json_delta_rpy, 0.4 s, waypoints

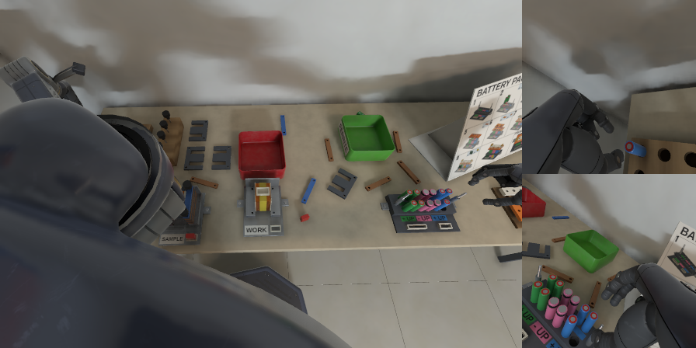R 613 -301 993, -8 32 -94, 55 80 23, 40, tips 15 19 125, 24 74 126, 6 74 125, -10 40 66, -21 39 60. L 222 847 970, 0 0 -100, -37 -93 0, 13, tips 14 -27 124, 15 -67 125, 6 -44 74, -10 -40 66, -21 -39 59. Base. Head 34 60. Camera 88 39 1527, 41 27 -87, 55 -83 0

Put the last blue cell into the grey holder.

{"right": {"position": {"x": 0.8, "y": -1.1, "z": -0.5}, "rotation": {"roll": 0.1, "pitch": 0.0, "yaw": 0.0}, "thumb": {"thumb_x": 0.1, "thumb_y": -0.2, "thumb_z": 0.0}, "index": {"index_x": 0.1, "index_y": -0.6, "index_z": 0.0}, "middle": {"middle_x": 0.0, "middle_y": 0.2, "middle_z": 0.0}, "ring": {"ring_x": 0.0, "ring_y": 0.0, "ring_z": 0.1}, "little": {"little_x": 0.8, "little_y": -0.2, "little_z": -0.4}}, "left": {"position": {"x": 1.2, "y": -2.6, "z": -21.2}, "rotation": {"roll": 0.1, "pitch": 0.1, "yaw": 0.0}, "thumb": {"thumb_x": 0.1, "thumb_y": 0.1, "thumb_z": 0.0}, "index": {"index_x": -0.1, "index_y": -0.3, "index_z": 0.0}, "middle": {"middle_x": -0.1, "middle_y": 0.1, "middle_z": 0.0}, "ring": {"ring_x": 0.0, "ring_y": -0.1, "ring_z": -0.2}, "little": {"little_x": 0.6, "little_y": -0.5, "little_z": -0.7}}, "base": {"forward": 0.1, "left": -0.2, "turn_left": 0.0}, "head": {"pan": 0.1, "tilt": 0.0}}
